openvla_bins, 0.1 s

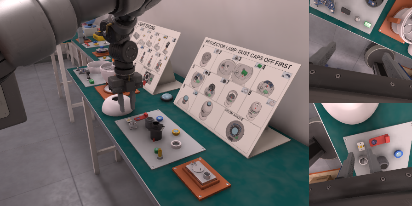R -98 15 935, 2 90 44, 88 -22 41, 30. L -373 -305 1221, 2 90 44, 63 33 -70, 110. Camera 1315, -2 -90 -45

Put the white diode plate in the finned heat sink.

128 133 131 129 129 128 69 128 128 128 128 128 128 255
